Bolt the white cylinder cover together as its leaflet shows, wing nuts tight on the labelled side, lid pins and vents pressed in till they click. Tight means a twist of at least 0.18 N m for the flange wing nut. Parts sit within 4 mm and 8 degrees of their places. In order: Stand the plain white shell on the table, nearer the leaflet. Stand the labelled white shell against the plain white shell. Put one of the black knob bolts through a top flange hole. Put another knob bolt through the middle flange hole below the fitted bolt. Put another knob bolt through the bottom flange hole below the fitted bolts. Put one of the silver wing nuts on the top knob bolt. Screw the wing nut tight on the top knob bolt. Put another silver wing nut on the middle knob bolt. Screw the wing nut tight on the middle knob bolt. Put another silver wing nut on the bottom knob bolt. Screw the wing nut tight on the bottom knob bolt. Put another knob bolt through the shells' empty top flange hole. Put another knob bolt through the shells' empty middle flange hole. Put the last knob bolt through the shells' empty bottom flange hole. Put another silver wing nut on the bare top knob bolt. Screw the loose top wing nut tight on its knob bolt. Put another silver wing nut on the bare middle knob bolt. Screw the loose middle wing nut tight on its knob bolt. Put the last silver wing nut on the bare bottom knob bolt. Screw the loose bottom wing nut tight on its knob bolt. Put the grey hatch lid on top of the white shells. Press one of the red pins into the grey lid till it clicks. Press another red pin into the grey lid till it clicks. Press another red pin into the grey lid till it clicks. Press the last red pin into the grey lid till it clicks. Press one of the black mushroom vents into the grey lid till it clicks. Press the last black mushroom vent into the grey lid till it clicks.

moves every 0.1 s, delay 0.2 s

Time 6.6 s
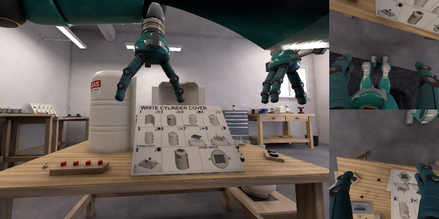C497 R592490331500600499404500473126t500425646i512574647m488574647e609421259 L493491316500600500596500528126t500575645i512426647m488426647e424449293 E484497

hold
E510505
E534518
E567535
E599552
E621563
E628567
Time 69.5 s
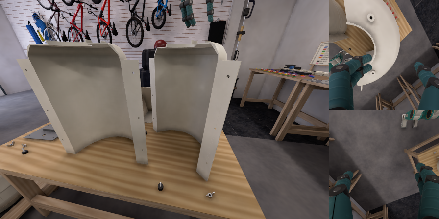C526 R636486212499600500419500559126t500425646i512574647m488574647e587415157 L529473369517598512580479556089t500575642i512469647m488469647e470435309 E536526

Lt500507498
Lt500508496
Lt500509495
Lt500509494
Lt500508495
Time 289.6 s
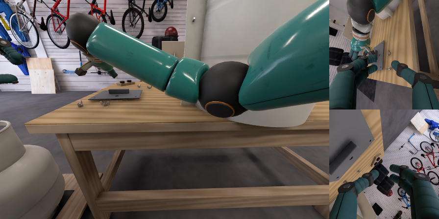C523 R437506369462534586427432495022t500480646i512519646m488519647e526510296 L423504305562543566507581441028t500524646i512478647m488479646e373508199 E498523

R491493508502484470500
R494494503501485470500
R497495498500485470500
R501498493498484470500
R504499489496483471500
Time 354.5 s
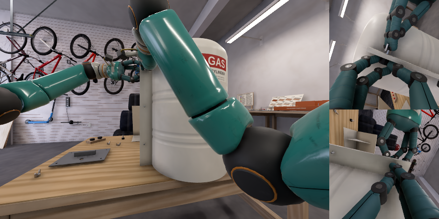C500 R482464355480510598482402506000t500521644i512519657m488522657e534520286 L476462369600502500498593464000t500514645i512484646m488509640e403500308 E509500

hold
hold
hold
R502499497504500479500e516493513
R506498495509500458500
R509496493510499451500
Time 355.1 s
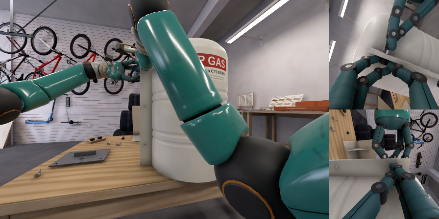C500 R481464355479509597499400509000t500521644i512519657m488522657e529523282 L476462369600502500498593464000t500514645i512484646m488509640e403500308 E509500

R508494493510499451500
R506493496510500451500
R505493499510500451500e531468521
R504492500510500451500
R502492500510500451500
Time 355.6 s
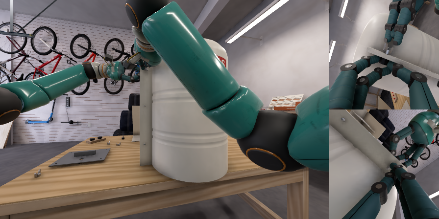C500 R485462352486505599423437493000t500521644i512521657m488522657e545513294 L476461369600502500498593464000t500514645i512484646m488509640e403500308 E509500

R500492500509500451500
R499492500509500451500
R498492499510500452500
R496492498510500451500e518458506
R495494498509500452500e514456503
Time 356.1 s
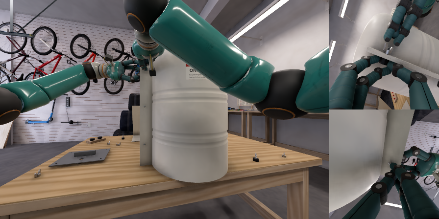C500 R486458352488497599404527489000t500521644i512521657m488522657e559493302 L476461369600502500498593464000t500514645i512484646m488509640e403500308 E509500

R495495499509500451500
R494496499509500451500
R493497498509500451500
R493499498509500452500
R493501498510500451500
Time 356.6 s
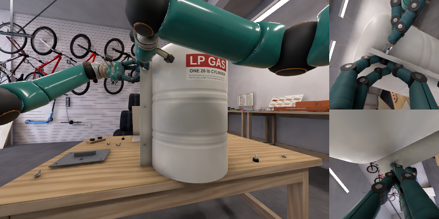C500 R482455351482491598466594503000t500521644i512521657m488522657e566471304 L476462369600502500498593464000t500514645i512484646m488509640e403500308 E509500

R493502498509500452500
R494502500508500455500e500463490
R496502503505500472500e498477493
R498500507501500494500e499494498
R501498509496499519500
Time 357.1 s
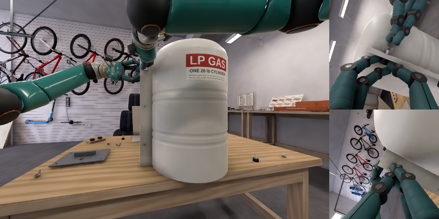C500 R478456350474492596553582521000t500521644i512521657m488522657e567450300 L476462369600502500498593464000t500514645i512484646m488509640e403500308 E509500

R503497508492499539500
R506498506490500548500
R507499503490500550500
R507501502490500549500
R507503502490500549500
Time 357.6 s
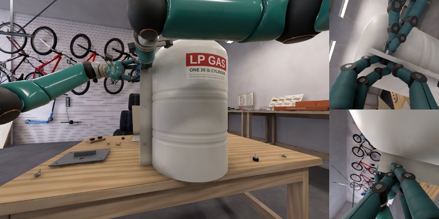C500 R479454354478491597515598513000t500521644i512520657m488522657e567459302 L476461369600502500498593464000t500514645i512484646m488509640e403500308 E509500

R506504501491500549500
R505506501491500549500
R504507501490500549500e487538498
R503508501490500549500
R501509501491500549500
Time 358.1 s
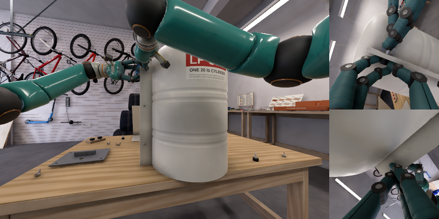C500 R484455355486493599430571495000t500521644i512519657m488522657e563481304 L476461369600502500498593464000t500514645i512484646m488509640e403500308 E509500

R500509501490500550500i500496500
R498509501490500549500
R496509500490500549500
R495509500490500550500e474532484
R494508500491500549500i500496499
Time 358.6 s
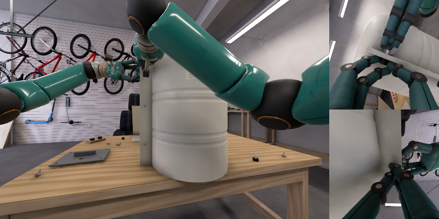C500 R485459356488502599402484489000t500520644i512518657m488522657e553502300 L476461369600502500498593464000t500514645i512484646m488509640e403500308 E509500

R493507499491500548500i500495499
R492505499490500549500i500496499m500485498
R491504499490500550500m500482497
R491502499491500546500
R494501500494500529500i500496500m500479497
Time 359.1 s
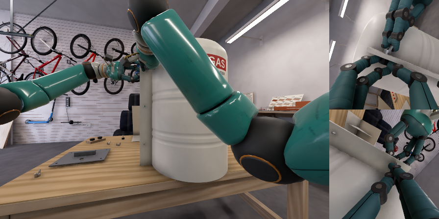C500 R483463355483508598455410500000t500520644i512516656m488525658e537518289 L476461369600502500498593464000t500514645i512484646m488509640e403500308 E509500

Ri500497500m500477496
Ri500496500m500471494
Ri500495499m500468493e502498502
Ri500494499m500467492
Ri500492499m500466492
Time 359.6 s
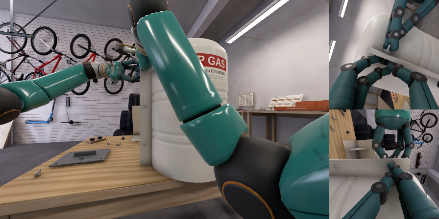C500 R481464355479509597498400509000t500520644i512515656m488527658e528523282 L476461369600502500498593464000t500514645i512484646m488509640e403500308 E509500

R499501500500500497500i500493499
R503500497503500480500i500491498m500464491
R506499494507499462500i500490498m500463490
R507498492509499454500i500492499m500463490
R508498492509500452500i500494499m500475494e533479523
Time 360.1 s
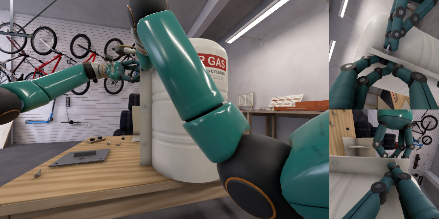C500 R482463355481509598485401506000t500520644i512516657m488523658e531522284 L476462369600502500498593464000t500514645i512484646m488509640e403500308 E509500

R507494496509500452500i500495499m500490498
R505493500509500455500m500493499
R501496504505499473500m500494499
R499499508501500495500
R496503508496500519500
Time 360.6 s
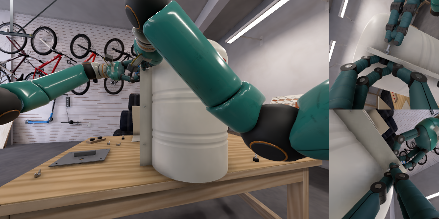C500 R485461352487504599414449491000t500519645i512520657m488519657e548510296 L476462369600502500498593464000t500514645i512484646m488509640e403500308 E509500

R495505506492500538500
R494506503490500546500m500489498
R494505501490500548500e471522480
R494504500490500548500e472519479
R495503500491501545500m500489498
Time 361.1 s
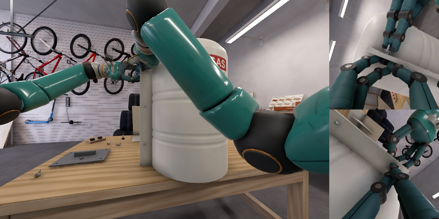C500 R483463355484508598441419497000t500519645i512520657m488520657e540516291 L476462369600502500498593464000t500514645i512484646m488509640e403500308 E509500

R498502501494501528500i500494499m500487498
Rm500483497
Ri500494499m500479497
Ri500494498m500477496
R503500502500500497500i500493498m500476496 Lt500483493i500526487m500505496
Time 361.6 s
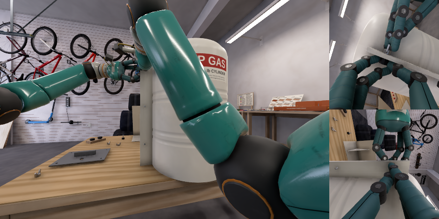C500 R480464354479509597498400509000t500519645i512517657m488526658e529522283 L476461369600502500498593464000t500514645i512484646m488509640e404500308 E509500

R506499502504500480500i500493498m500475496 Lt500494498i500509497m500502499
R508498501508501461500i500492497m500473495 Lt500501500i500499500m500499500
R510497497510501452500i500491497 L501500500t500502500i500498500m500498500
R510496494509500452500i500494499m500483497e533479523 Lt500503500i500497500m500497500
R506497492505500470500i500492499m500490498e521485514 Lt500504500i500497500m500495501
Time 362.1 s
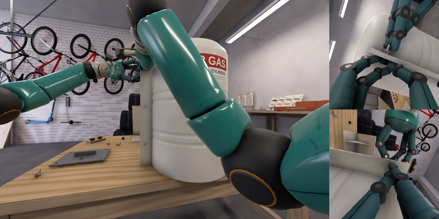C500 R482463354482508598468405502000t500519645i512517657m488522658e534520287 L476461369600502500498593464002t500515645i512483646m488508640e403500308 E509500

R500499491502500490500i500492499m500492499 Lt500511500i500491500m500482503
R493500486i500492499m500494499 L500500500t500512500i500493500m500475505
R488500481m500491499 L499500500t500512501i500497500m500478505
R488499483i500490498m500492499 L495500500t500510501i500502500m500485503
R491499488i500490498m500490499 L489500500
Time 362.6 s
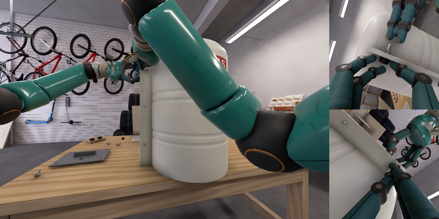C500 R483462349485506599429429494000t500520644i512519657m488523658e542514292 L476461369600502500498593464021t500522644i512475646m488493643e403500308 E509500

R495500494m500492499 L482500500t500505501m500496501
R498500498i500492498 L477500501t500501501
Ri500494499m500489499 L479500502t500494500
Ri500492499 L485499501t500493500
L493500500
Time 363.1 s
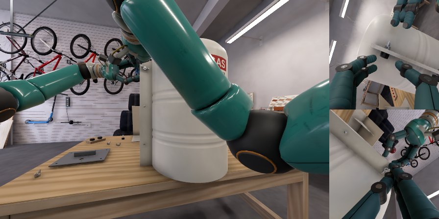C500 R479462344485506599430429494000t500520644i512518657m488523658e538514292 L469461370600502500498593464038t500532646i512477646m488478646e401499307 E509500

Ri500494499 Lt500497500
hold
Ri500494499
Rt500516490i500493499m500487498
Rt500501499i500502500m500497499
Rt500470511i500520499m500515499
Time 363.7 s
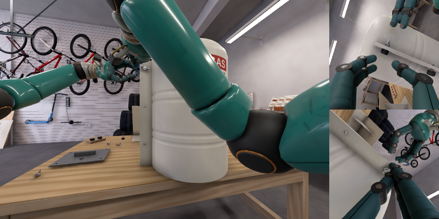C500 R479462344485506599430429494000t500520644i512518657m488523658e538514292 L465461370600502500498593464030t500525646i512477646m488477646e400499306 E509500

Rt500436512i500541495m500538495
Rt500409502i500547493m500543493
Rt500434494i500538490m500537490
Rm500521492
Rt500483492i500511495
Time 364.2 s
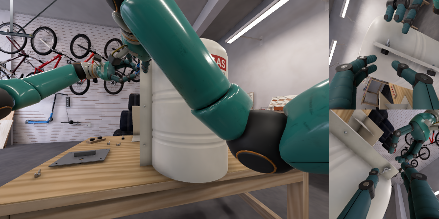C500 R479462344486506599430429494070t500466657i512552654m488553655e538514292 L465461370600502500498593464030t500524646i512477646m488477646e400498306 E509500

hold
Rt500496497 B501500501
B503501507
B508503519
B515505533
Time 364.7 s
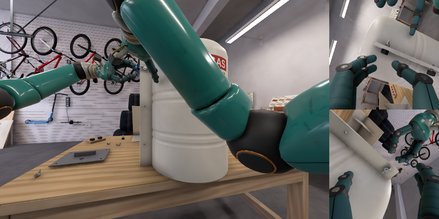C500 R479462344486506599430429494126t500425645i512574647m488573647e538514292 L465461370600502500498593464030t500524646i512477646m488477646e400499306 E509500

B520507545
B524509556
B528511564
B530512570
B531512572
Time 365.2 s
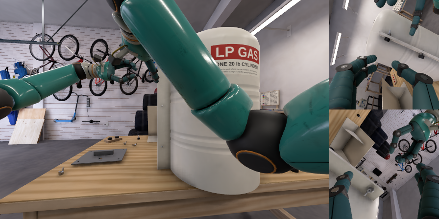C500 R479462344486506599430429494126t500425645i512574646m488574647e537514292 L465461370600502500498593464030t500524646i512477646m488477646e400499306 E509500

B531512572
L500499500 B531512571
B528511565
B524510557
B521508548
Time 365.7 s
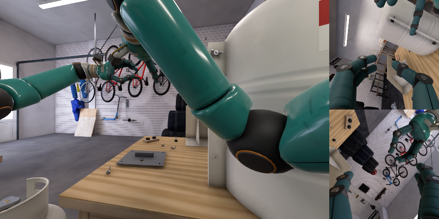C500 R479462344486506599430429494126t500425645i512574646m488574647e538514292 L465461370600502500498593464030t500524646i512477646m488477646e400498306 E509500

B516505537
B510503523
B504501510
hold
hold
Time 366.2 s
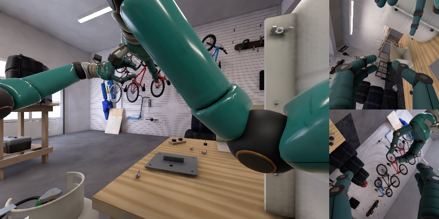C500 R479462344486507599430429495126t500425645i512574646m488574647e538514291 L465461370600502500498593464030t500524646i512477646m488477646e400498306 E509500

hold
hold
E499501
E484506
E455517
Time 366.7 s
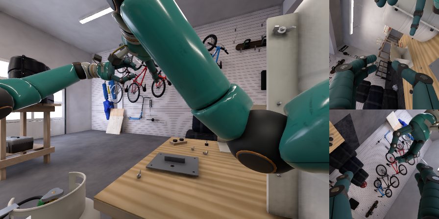C500 R479462344485506599430429494126t500425645i512574646m488574647e538514291 L465461370600502500498593464030t500524646i512477646m488477646e400498306 E509500

E423528
E402536
E400537
E420530
E452518
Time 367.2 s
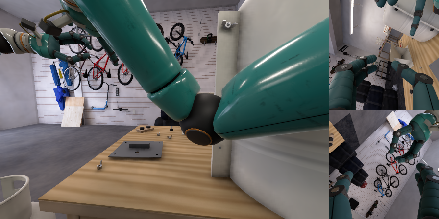C507 R442459330454506589435429472126t500425645i512574646m488574647e514511299 L420458350595502532510593465030t500524646i512477646m488477646e379495269 E490507

hold
hold
hold
hold
hold
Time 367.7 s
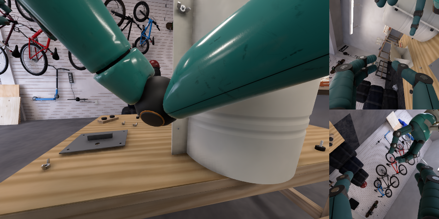C512 R420457314436506576443429458126t500425645i512574646m488574647e498509300 L394456329585502552518593468030t500524646i512477646m488477646e373493240 E477512

hold
R496505500500499498500t500507500i500494500m500494500
R491511499499498494500t500513500i500488500m500488500
R486521499498497490500t500512500i500488500m500489500
R481530499497495486500t500509500i500489500m500490499
R477540499495493482500t500506500i500489500m500490500
R476546499494493479500t500505500i500488500m500489500
